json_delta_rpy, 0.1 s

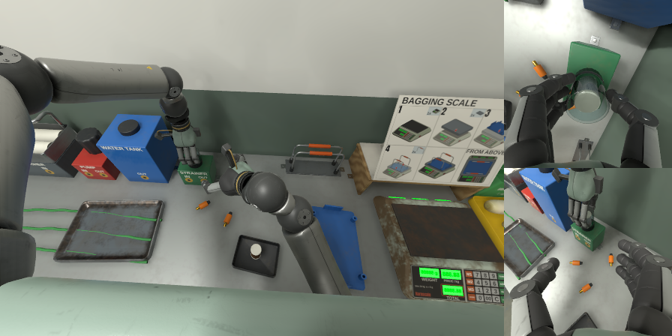R 451 112 1033, 58 54 -62, 68 -73 0, 89, tips 0 -55 145, 23 53 147, 0 53 146, -23 53 147. L 611 264 917, -1 0 -100, 99 15 -1, 56, tips 0 37 145, 23 -27 146, 0 -37 147, -23 -29 147. Base. Head 3 54. Camera 128 5 1516, 58 3 -81, 5 -100 0

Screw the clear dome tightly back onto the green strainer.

{"right": {"grip": 0.72}, "left": {"position": {"x": -0.1, "y": 0.8, "z": 12.1}, "grip": 0.53, "thumb": {"thumb_x": 0.0, "thumb_y": 5.2, "thumb_z": -0.1}, "index": {"index_x": 0.0, "index_y": -9.4, "index_z": 0.1}, "middle": {"middle_x": 0.0, "middle_y": -3.2, "middle_z": 0.0}, "ring": {"ring_x": 0.0, "ring_y": -8.3, "ring_z": 0.0}}}
